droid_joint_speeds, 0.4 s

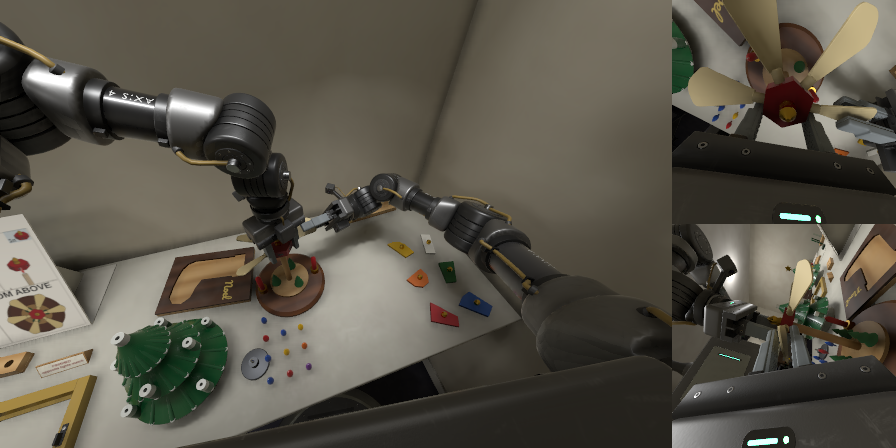R joints 63 20 -69 66 -55 64 90, 510 9 185, -46 88 9, 40 30 -87, 18. L joints 113 9 -107 111 -69 17 47, 450 61 184, 0 0 -100, 57 -82 0, 51. Torso joints 732. Base. Camera 129 -12 607, 67 -10 -74, -15 -99 0

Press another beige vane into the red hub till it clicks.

[0.13, 0.02, -0.18, -0.17, -0.02, 0.22, -0.09, 0.84, 0.00, 0.00, 0.00, 0.00, 0.00, 0.00, 0.00, 0.62, 0.000, 0.000, 0.000, 0.000]
